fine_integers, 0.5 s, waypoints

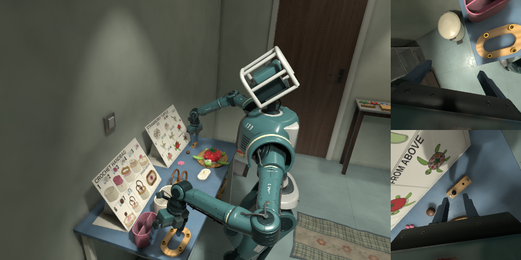R 418 -584 58, 0 -1 -100, -70 -71 1, 33. L 426 417 189, 28 13 -95, -70 -65 -30, 110. Base. Camera 256 1146 1003, 8 -89 -45, -100 -10 2
41781,-58352,5801,28962,-11909,74,3316,42565,41695,18871,-26382,11774,-3012,11000,0,0,0

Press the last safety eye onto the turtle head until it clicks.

42366,-58484,2586,28997,-11800,92,3316,42564,41697,18870,-26382,11774,-3011,11000,1,2,0
